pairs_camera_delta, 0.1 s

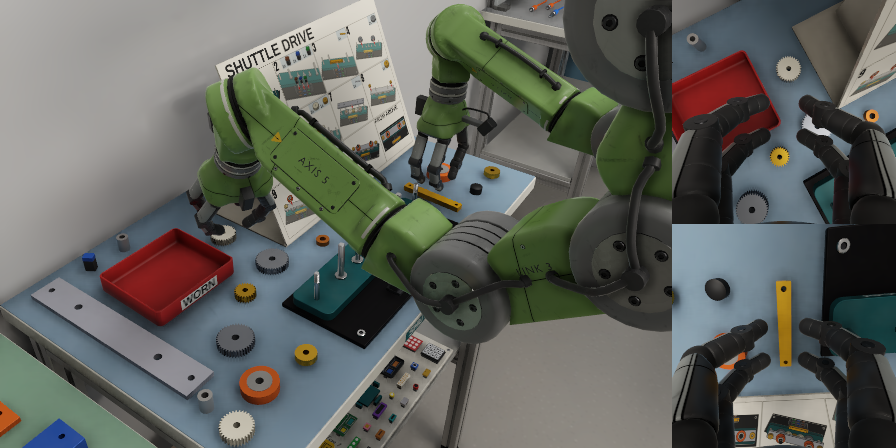R 177 -86 1128, -2 80 60, -62 46 -63, 27, tips 18 -22 146, 18 22 146, -18 21 146, -18 -22 146. L -153 -15 925, -21 43 88, 90 -25 35, 26, tips 18 21 147, 18 -21 146, -18 -21 147, -18 21 147. Base. Camera 1530, 2 -80 -59

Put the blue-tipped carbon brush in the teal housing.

R: position x=+0 y=+0 z=+0 thumb thumb_x=+0 thumb_y=+1 thumb_z=+1 index index_x=+0 index_y=+0 index_z=+0 middle middle_x=+0 middle_y=+0 middle_z=+0 ring ring_x=+0 ring_y=+0 ring_z=+0 | L: position x=-63 y=+1 z=+2 rotation rx=+6.1 ry=-14.0 rz=-4.4 thumb thumb_x=+0 thumb_y=+1 thumb_z=+0 index index_x=+0 index_y=+0 index_z=+0 middle middle_x=+0 middle_y=+0 middle_z=+0 ring ring_x=+0 ring_y=+0 ring_z=+0 | base forward=+0 left=+0 turn_left=+0.0
